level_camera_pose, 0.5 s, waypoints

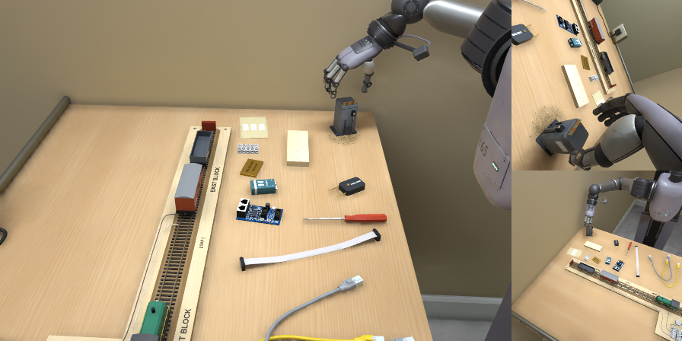R 193 479 938, -5 98 17, -97 0 -26, 59, tips 13 3 105, 18 75 106, 3 74 105, -10 75 102. Camera 581, 0 59 81, 100 0 0
R548620484495598517403500474059t500500500i500500500m500500500r500500500

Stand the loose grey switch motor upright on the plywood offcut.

R548632484495598517403500475045t500507500i500493500m500491500r500491500
